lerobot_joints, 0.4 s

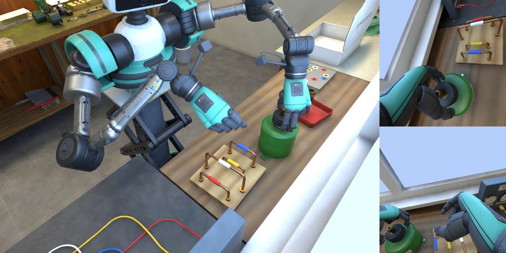R joints 64 40 -40 125 41 -85 99, 532 -59 1096, 29 64 -71, 91 -41 0, 17, tips 15 24 124, 15 70 125, 6 44 74, -10 40 66, -21 39 59. L joints 115 38 -105 83 104 -66 -3, 573 133 998, -18 19 -97, -68 68 26, 70, tips 15 -4 124, 24 -89 125, 7 -89 125, -10 -40 66, -22 -39 60. Torso joints 236. Base. Camera 796 -479 1544, -53 49 -69, 71 70 -6
{"right_j1.pos": 63.8, "right_j2.pos": 40.4, "right_j3.pos": -40.2, "right_j4.pos": 124.7, "right_j5.pos": 40.7, "right_j6.pos": -84.7, "right_j7.pos": 98.8, "right_grip.pos": 18, "right_thumb_x.pos": 14.9, "right_thumb_y.pos": 24.5, "right_thumb_z.pos": 124.4, "right_index_x.pos": 14.8, "right_index_y.pos": 69.6, "right_index_z.pos": 125.3, "right_middle_x.pos": 6.1, "right_middle_y.pos": 43.6, "right_middle_z.pos": 73.8, "right_ring_x.pos": -9.9, "right_ring_y.pos": 40.3, "right_ring_z.pos": 65.7, "right_little_x.pos": -21.1, "right_little_y.pos": 38.7, "right_little_z.pos": 59.3, "left_j1.pos": 114.9, "left_j2.pos": 38.3, "left_j3.pos": -104.8, "left_j4.pos": 83.3, "left_j5.pos": 104.2, "left_j6.pos": -65.8, "left_j7.pos": -2.6, "left_grip.pos": 73, "left_thumb_x.pos": 15.2, "left_thumb_y.pos": -3.8, "left_thumb_z.pos": 124.5, "left_index_x.pos": 23.9, "left_index_y.pos": -89.3, "left_index_z.pos": 125.2, "left_middle_x.pos": 6.7, "left_middle_y.pos": -89.1, "left_middle_z.pos": 125.4, "left_ring_x.pos": -9.9, "left_ring_y.pos": -40.4, "left_ring_z.pos": 66.1, "left_little_x.pos": -21.5, "left_little_y.pos": -38.8, "left_little_z.pos": 59.7, "t1.pos": 235.9, "forward.pos": 0.0, "left.pos": 0.0, "turn_left.pos": 0.0}

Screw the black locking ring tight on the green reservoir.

{"right_j1.pos": 63.6, "right_j2.pos": 40.4, "right_j3.pos": -40.3, "right_j4.pos": 124.7, "right_j5.pos": 40.6, "right_j6.pos": -84.5, "right_j7.pos": 98.8, "right_grip.pos": 18, "right_thumb_x.pos": 14.7, "right_thumb_y.pos": 24.4, "right_thumb_z.pos": 124.4, "right_index_x.pos": 14.6, "right_index_y.pos": 69.2, "right_index_z.pos": 125.2, "right_middle_x.pos": 5.8, "right_middle_y.pos": 43.3, "right_middle_z.pos": 73.7, "right_ring_x.pos": -10.0, "right_ring_y.pos": 39.9, "right_ring_z.pos": 65.4, "right_little_x.pos": -20.7, "right_little_y.pos": 38.7, "right_little_z.pos": 59.3, "left_j1.pos": 122.5, "left_j2.pos": 35.2, "left_j3.pos": -113.9, "left_j4.pos": 89.4, "left_j5.pos": 91.3, "left_j6.pos": -69.7, "left_j7.pos": 59.6, "left_grip.pos": 73, "left_thumb_x.pos": 15.0, "left_thumb_y.pos": -3.9, "left_thumb_z.pos": 124.5, "left_index_x.pos": 23.8, "left_index_y.pos": -89.9, "left_index_z.pos": 125.2, "left_middle_x.pos": 6.7, "left_middle_y.pos": -89.1, "left_middle_z.pos": 125.5, "left_ring_x.pos": -9.9, "left_ring_y.pos": -40.5, "left_ring_z.pos": 65.5, "left_little_x.pos": -21.3, "left_little_y.pos": -39.6, "left_little_z.pos": 59.4, "t1.pos": 237.0, "forward.pos": 0.0, "left.pos": 0.1, "turn_left.pos": 0.0}
